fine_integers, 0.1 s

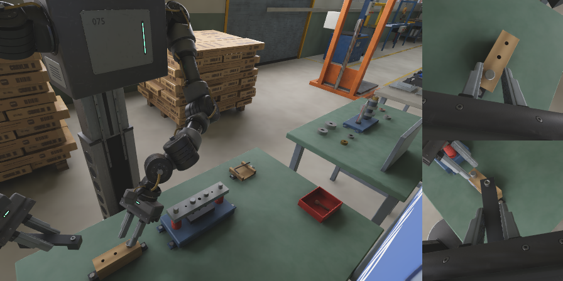R 354 -384 152, 50 50 -71, 70 -71 0, 24. L 431 -238 80, 7 -61 -79, -99 -13 1, 31. Base. Camera 828 -402 670, -52 65 -55, 75 66 6
35425,-38421,15197,-24634,-10109,-10178,2378,43102,-23785,7957,19638,-17277,6750,3069,0,0,0

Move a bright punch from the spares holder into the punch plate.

35408,-38393,15288,-24628,-10109,-10194,41,43216,-23711,6637,19627,-17277,6761,3069,-19,0,-5
